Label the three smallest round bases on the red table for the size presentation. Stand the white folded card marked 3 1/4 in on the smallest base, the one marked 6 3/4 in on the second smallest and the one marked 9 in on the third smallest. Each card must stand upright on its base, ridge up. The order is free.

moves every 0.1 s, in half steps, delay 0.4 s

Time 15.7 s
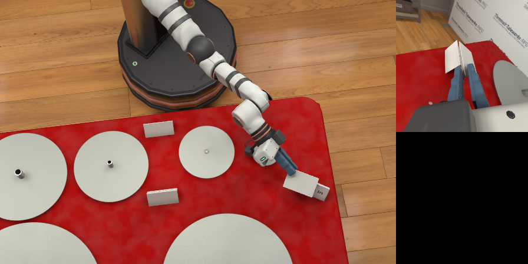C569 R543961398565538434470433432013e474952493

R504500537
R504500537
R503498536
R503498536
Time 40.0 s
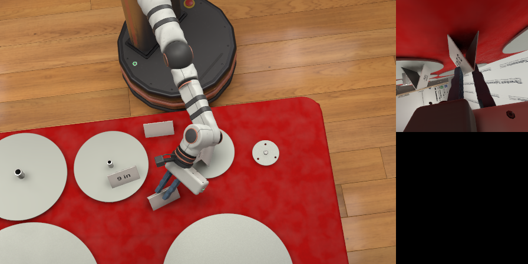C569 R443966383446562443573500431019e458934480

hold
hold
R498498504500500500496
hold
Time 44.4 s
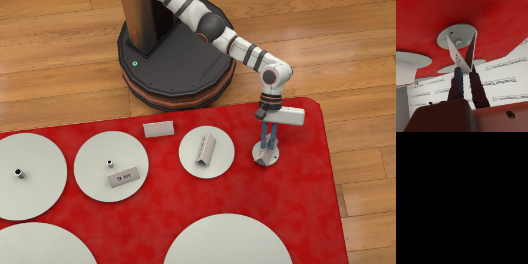C569 R521963416489562422599500486014e482940506

hold
hold
hold
hold
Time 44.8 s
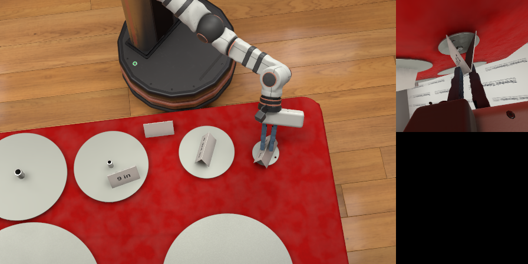C569 R521965416489562422599500486014e481941506

R498472504
R497444506500500500540
R491428514500500500540
R483422523500502500540
R477422534500502500540
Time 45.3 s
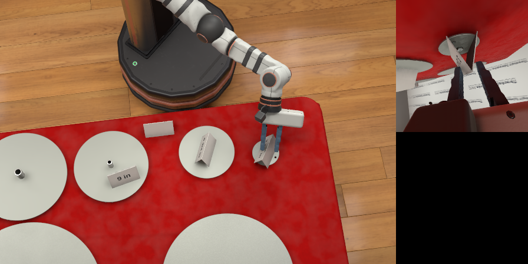C569 R521966416489562422599500486030e481941506

R474426537499500501540
R474436534499500501526
R479450527
R488474516
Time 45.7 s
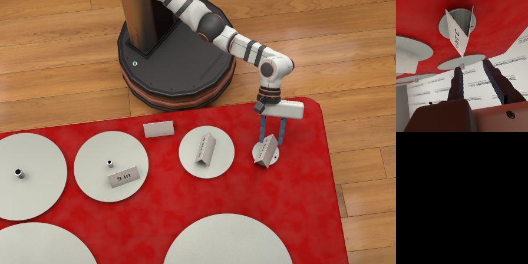C569 R519951419489562422599500486055e482940507

R495492507
hold
R500498503
hold
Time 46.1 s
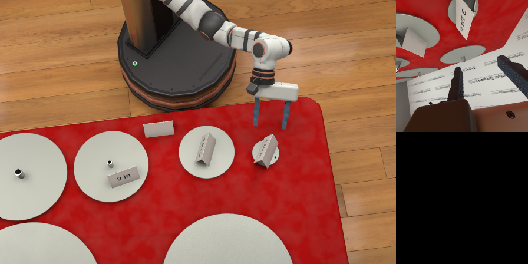C569 R514938426490561422599500487070e483941509

hold
hold
hold
hold
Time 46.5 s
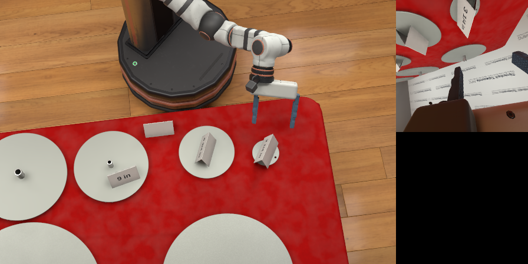C569 R514937426489561422599500486096e483941509

hold
hold
hold
hold
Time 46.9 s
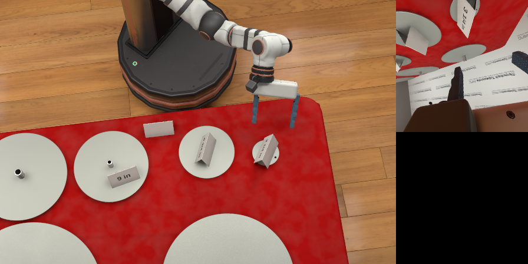C569 R514937426489561422599500486096e483941509

hold
hold
hold
hold
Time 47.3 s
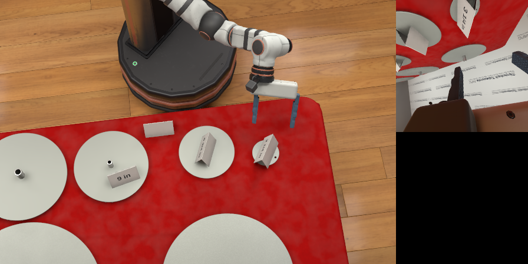C569 R514937426489561422599500486096e483941509

done
